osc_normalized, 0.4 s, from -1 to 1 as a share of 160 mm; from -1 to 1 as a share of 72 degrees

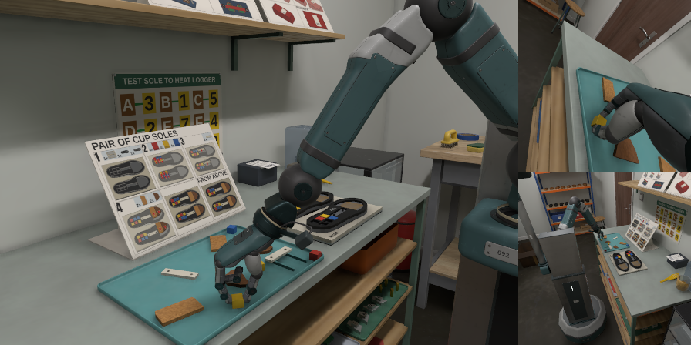R 445 -388 24, -3 -3 -100, 73 -69 0, 7, tips 15 31 124, 16 62 125, 6 43 69. Base. Camera 889 52 422, -73 -64 -25, -66 75 0

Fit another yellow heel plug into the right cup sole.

[-0.071, -0.014, 0.212, 0.001, -0.001, -0.013, 1.00, 0.000, 0.000, 0.000, 0.000, 0.000, 0.000, 0.001, 0.002, -0.027, 0.000, 0.000, 0.000]
